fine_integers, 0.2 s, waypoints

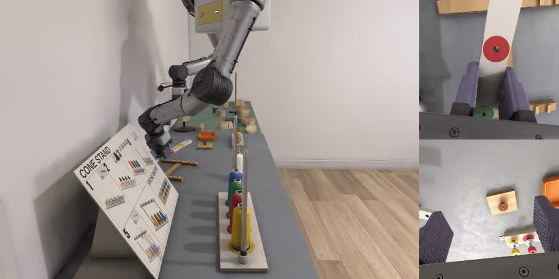R 110 -300 211, 0 0 -100, -57 -82 0, 94. L 289 -42 76, -31 -19 -93, -52 86 0, 25. Base. Camera 659 1133 497, -43 -86 -29, -89 45 -1
11025,-29972,21140,-30005,9299,36,9400,28892,-4200,7572,7418,-26763,1428,2512,0,0,0

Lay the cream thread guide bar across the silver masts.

11033,-29948,21124,-30042,9101,75,9400,27527,-2515,8523,4316,-26593,942,1527,-24,-27,8
